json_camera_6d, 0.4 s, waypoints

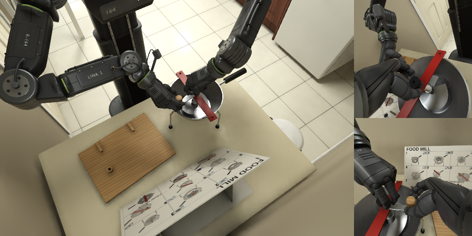R 7 -62 798, 64 16 75, 32 84 -45, 28, tips 12 19 105, 20 60 106, 5 60 105, -9 34 55, -18 33 50. L 68 -97 815, 3 47 88, 99 -15 4, 27, tips 12 -20 105, 20 -60 106, 5 -58 105, -8 -35 47, -18 -35 42. Base. Camera 857, -1 -47 -88
{"right": {"position": [0.007, -0.062, 0.798], "rotation": [0.699, -0.525, -0.485, 0.315, 0.836, -0.450], "gripper": 0.028, "thumb": [0.012, 0.019, 0.105], "index": [0.020, 0.060, 0.106], "middle": [0.005, 0.060, 0.105], "ring": [-0.009, 0.034, 0.055], "little": [-0.018, 0.033, 0.050]}, "left": {"position": [0.068, -0.097, 0.815], "rotation": [-0.152, -0.871, 0.466, 0.988, -0.149, 0.042], "gripper": 0.027, "thumb": [0.012, -0.020, 0.105], "index": [0.020, -0.060, 0.106], "middle": [0.005, -0.058, 0.105], "ring": [-0.008, -0.035, 0.047], "little": [-0.018, -0.035, 0.042]}, "base": [0.000, 0.000, 0.000]}

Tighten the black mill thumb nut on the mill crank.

{"right": {"position": [0.007, -0.063, 0.798], "rotation": [0.700, -0.525, -0.484, 0.315, 0.835, -0.451], "gripper": 0.028, "thumb": [0.013, 0.019, 0.105], "index": [0.020, 0.060, 0.106], "middle": [0.005, 0.060, 0.105], "ring": [-0.009, 0.034, 0.055], "little": [-0.018, 0.033, 0.050]}, "left": {"position": [0.069, -0.097, 0.815], "rotation": [-0.873, -0.424, 0.241, 0.487, -0.777, 0.399], "gripper": 0.030, "thumb": [0.012, -0.018, 0.105], "index": [0.020, -0.061, 0.106], "middle": [0.005, -0.059, 0.105], "ring": [-0.008, -0.035, 0.047], "little": [-0.018, -0.035, 0.042]}, "base": [0.000, 0.000, 0.000]}
